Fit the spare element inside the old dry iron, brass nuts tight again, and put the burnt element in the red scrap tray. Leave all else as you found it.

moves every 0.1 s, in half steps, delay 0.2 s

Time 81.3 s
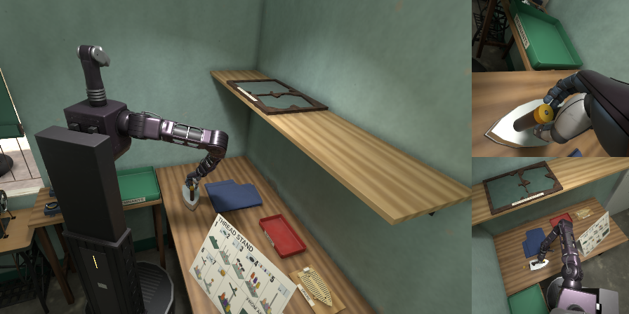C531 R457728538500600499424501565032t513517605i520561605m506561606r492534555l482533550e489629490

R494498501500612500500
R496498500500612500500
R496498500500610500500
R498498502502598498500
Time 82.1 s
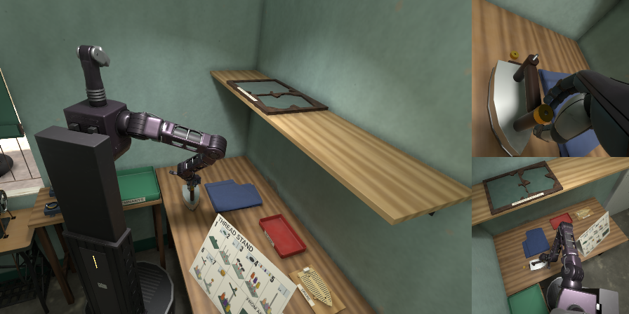C531 R456727538499600500545501589032t513517605i520561605m506561606r492534555l482533550e488636493

hold
Rt500506500i500496500m500494500
hold
Rt500506500i500496500m500494500
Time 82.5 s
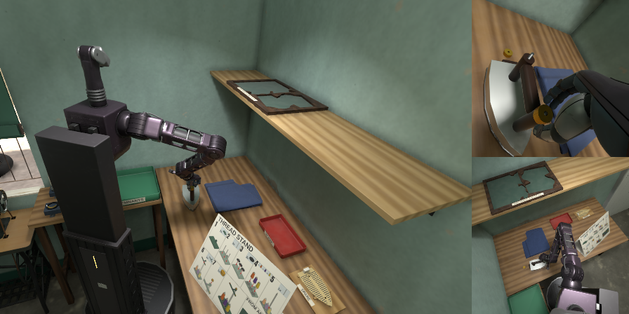C531 R456727538500600500547500588030t513518605i520561605m506560606r492534555l482533550e488637493

Rt500505500i500496500m500494500
Rt500500499i500496500m500499499
Ri500496500
Rt500505499i500499500m500497499
Rt501511498i500498499m499494499r500500499l500500499
Rt501513498i500497499m499493499r500500497l501500498
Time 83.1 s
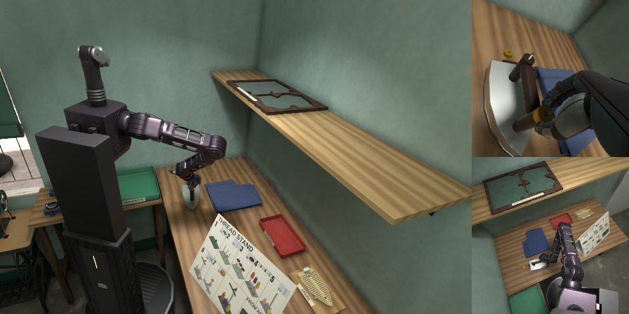C531 R456727538500600500546500589021t512521604i520555606m506555605r492534555l482533550e488637493

Rm499493498
R498500500500486500500i499496499l501500498
R496500500500462500500t501511497i499495499r500500498l501500498
R496500502500434500500r500500498
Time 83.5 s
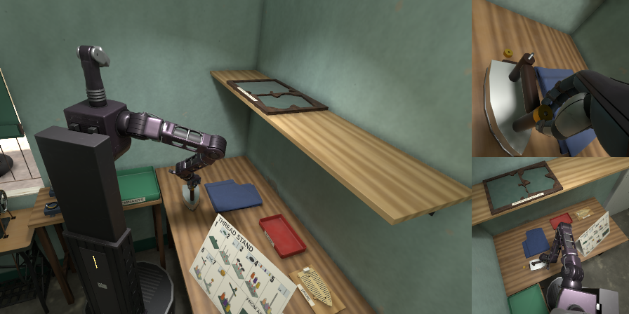C531 R456727538500600500544500590019t512524605i520555605m505554606r492534553l483533548e488636493

R496500500500408500500r500500498l500500498
R496498500500392500500t501512497r500500498l500500498
R498498500500388500500t501514496m501493497r500500498
R496500500500384502500t501515496i499494498r500500498l500500498
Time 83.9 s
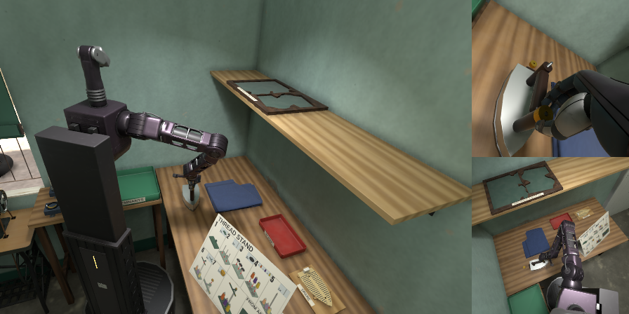C531 R456727538500600500489500599018t513523605i520555605m504553606r492534551l482533546e489631487

R496500500500384502500t500515496r500501498l500501498
R496498498498384500500e499504540
R496498498498386500500r500501499
R496500498498386500500
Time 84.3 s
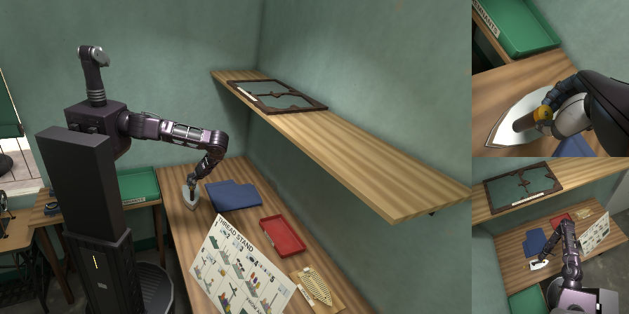C531 R456727538500600501422499562018t513523605i520555605m506553606r492534548l482534544e490629491

R496500498498386500500
R496498498498386500500t500514496m499492497r500501499l500501499
R498498498498386500500e481508581
R498500498498386500500t500512496m500493497
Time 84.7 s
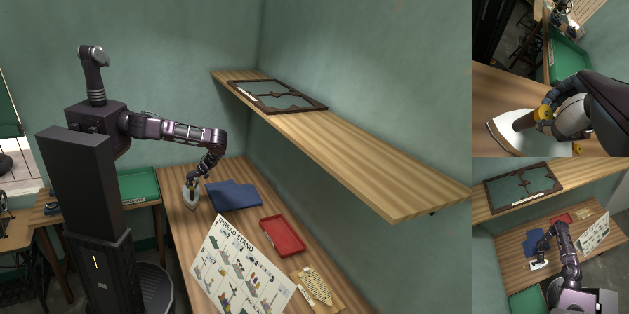C531 R456727538500600501401500489018t513524605i520555605m505554606r492535548l482534543e488632503

R498500498500386500500t500510497i499495499
R498500498500386498500m500494498
R498498498500386498500i499496499
R498498498500386498500e469496564
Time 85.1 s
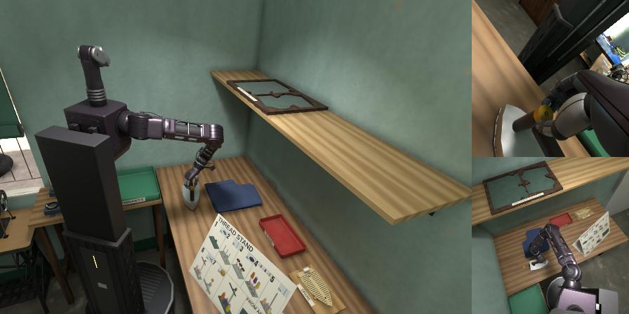C531 R456727538500600501437500422019t513523605i520555605m505554606r492536547l482535542e483634518

R498500498498386500500
R498500500500388500500
R498500500500386500500e473492545
R498500500500394498500
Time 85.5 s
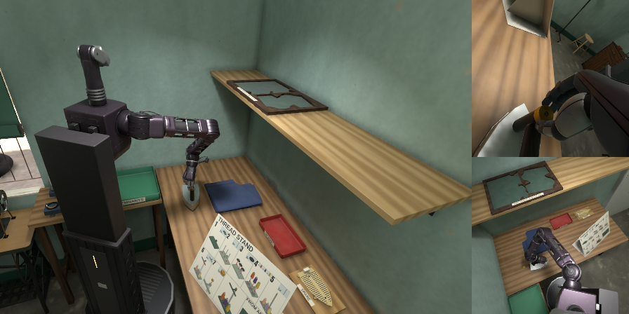C531 R456727538499600500510500401019t513523605i519555605m505554606r492536547l482535542e477633529

R500500500500408498500t500512497i500494499m500493498
R498500500500436500500t500514496i499494498m500493497
R498500500500468500500m500492497
Rt499510498i499496499m501494498
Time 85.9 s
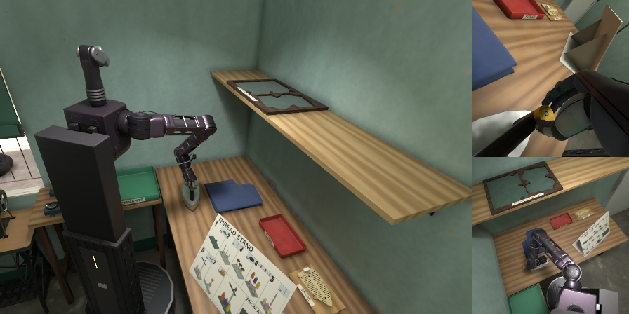C531 R456727538500600500567500426018t512524605i520555605m505554606r492536547l482535542e473632535

hold
Rt500511497
Rt500509498i500496499m500495498
R498500500500506500500t500503499i500499499m500498499
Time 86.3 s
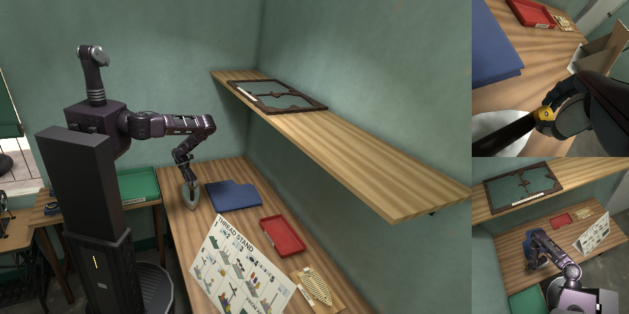C531 R456727538500600500570500429019t512523605i519555605m506554606r492536547l482535542e473632536

R500500500500514500500t500499500i500501500m500501500
R500500500500534500500t500496500i499503500m500503500
R498500500502554500500t500495500i499505500m500505500
R498500500500580500500t501495500i500506500m499508499r500500503l500499501e516502478
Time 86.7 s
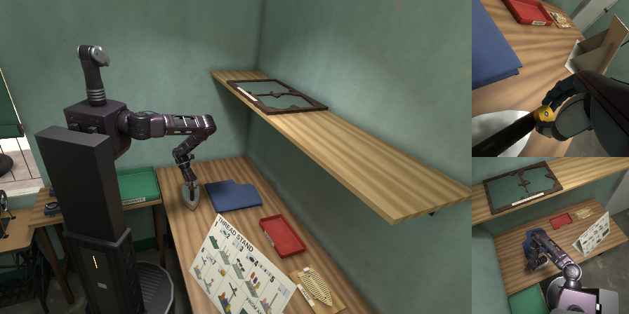C531 R456727538500600500562500421022t511521605i520556605m506556606r492536547l482535542e474632535

R498500498500600500500t501497500i501503500m499505499r500499503l500499504
R498498498500612500500m500502499r500500504
R498498498500612500500r500500503l501499505
R498498498500612500500r500500503
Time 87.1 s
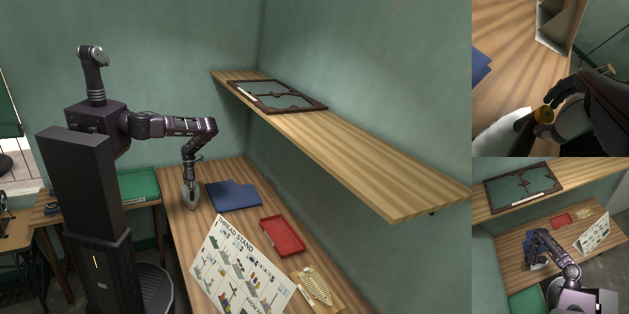C531 R456727538500600500503500400032t512517605i520561605m505562605r492535550l482534546e477633529

R498500498500612500500t500501500l500499503
R498500498500614500500r499500502e529498436
R498500498502612500500
R498498500502610500500r500500501
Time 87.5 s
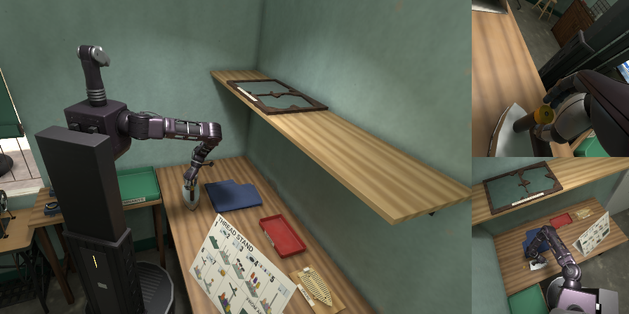C531 R456727538500600499432500426032t512517605i520561605m506562605r492535553l482533549e483634518

R498498498500612500500r500499501
R498498498500612500500
R498500498502614500500
R496500498502610500500r500499501
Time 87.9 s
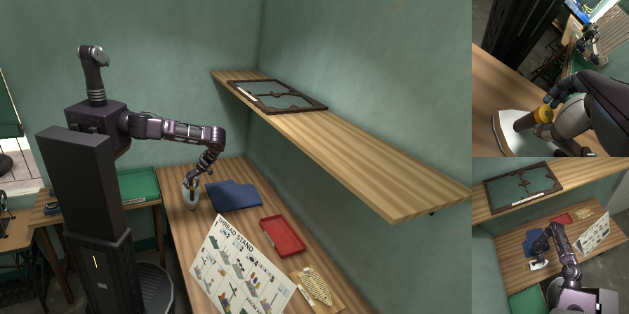C531 R456727538500600499400500495031t513518605i520561605m506562605r491534555l482532550e488632503

R496498498502610500500
R494498499502610500500
R494498499502612500500
R494498501502612500500
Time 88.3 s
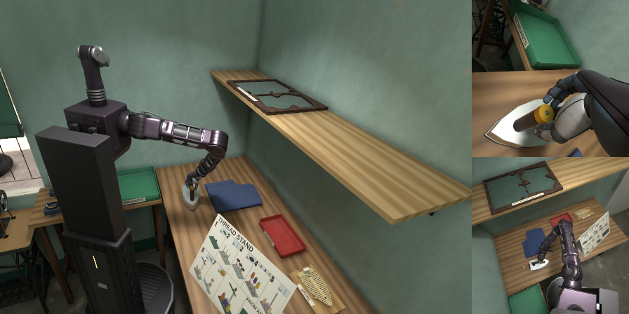C531 R456728538500600500424501565031t512518605i520561605m506562605r491533556l482532550e489629490

R496496502500614500500
R498498502500612500500
R498498502500610500500
R498500500502598498500
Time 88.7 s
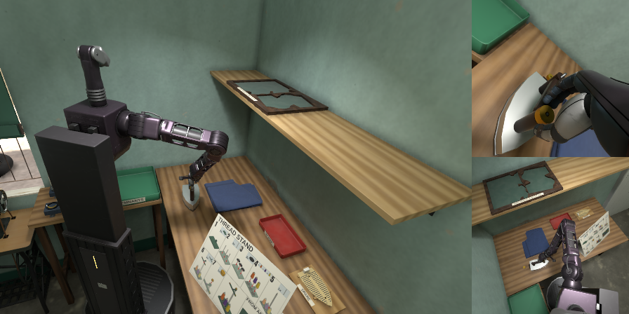C531 R456727538499600499492500600031t512518605i520561605m506562605r491533556l482532550e489630488

R500500500500580498500
R500500502500548498500
hold
hold
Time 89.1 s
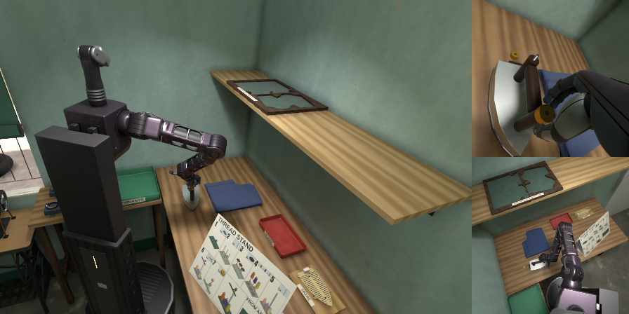C531 R456727538499600500546501589031t512518605i520561605m506562605r491533556l482532550e488636493

hold
Rt500506499i500496500m500496500
hold
Rt500505500i500496500m500496500
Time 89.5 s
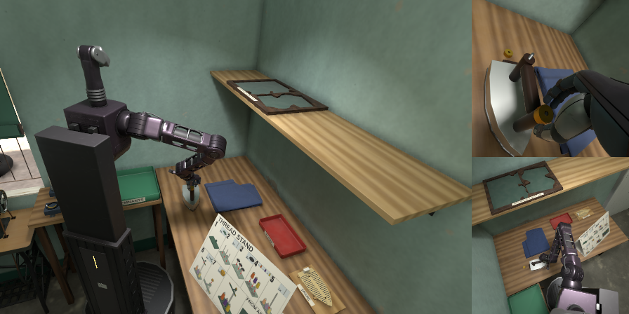C531 R456727538500600500546500589029t512519605i520560605m506561605r491533556l482532550e488636493

Rt500501500i500496500m500496500
Rt500498500i500496500m500496500
Ri500496500m500496500
Rt500503500i499500500m499500500
Rt501509499i499498499m500498499r500501499
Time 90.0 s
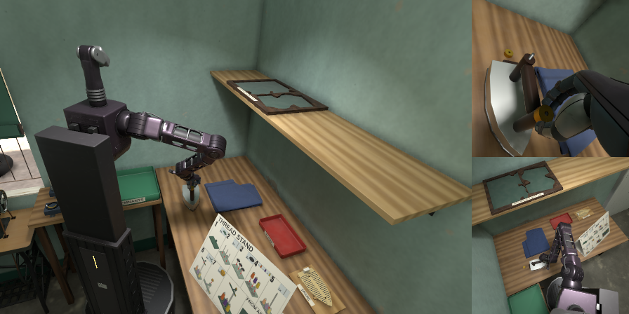C531 R456727538500600500546500589022t512521604i520555605m506556605r491533556l482532550e488636494

Rt501514497i499495498m500496498r500500497l501500498
Ri499494498m500494497
R498500500500486500500t501513496i499492498m500493497r500500498
R498500500500462500500r500500498l501501498
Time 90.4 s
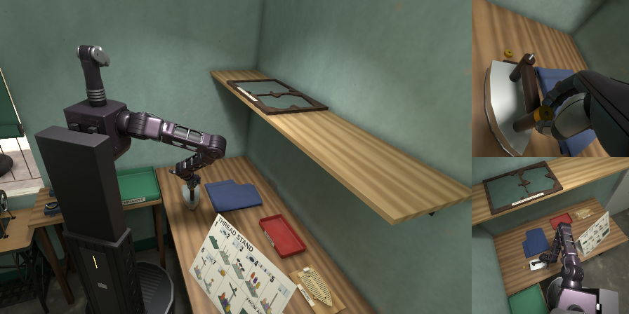C531 R456727538500600500546500589019t513524604i520555605m505555605r492534553l482532548e488636494

R498498500500434500500m500494498r500500498
R498498500500408500500r500500498l501500498
R496498500502392500500r500500498l500500498
R496498500500388500500
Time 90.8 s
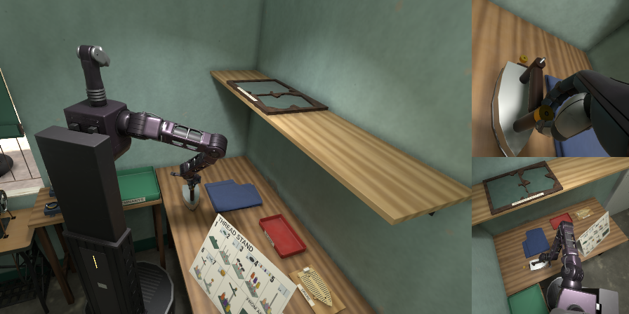C531 R456727538500600500508500600019t513523604i520554605m506555604r492534551l483533546e489632489

R496498500500386500500i499493498r500500498l500500498
R496498500500384502500
R498498500500386502500e498506536
R498498500498386500500t500513496r500501499l500501499
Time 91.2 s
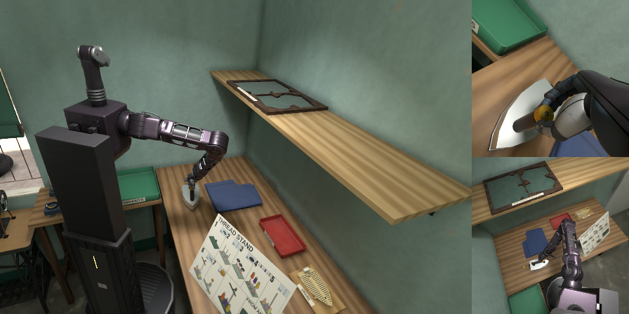C531 R456727538500600501435500576019t513523604i520554605m506555605r492534549l482533544e490629489

R496498498498386498500
R496498498498386500500
R498498498498386500500
R498498500498388500500t501512497r500501499l500501500
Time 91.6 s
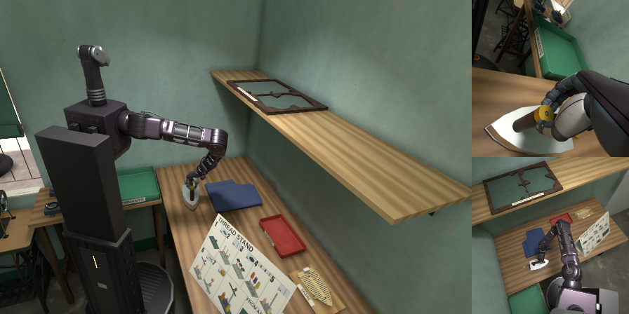C531 R456727538500600501400500508018t512524604i520554605m506555605r492534548l482534543e488631500

R496498500500386500500t501510498i499494499m499495499
R496498498500386500500t501509498i500495499
R498498498500386498500t501510497i499494498r499501499e473498576
R498498500500388498500t501512497i499494498m500495498
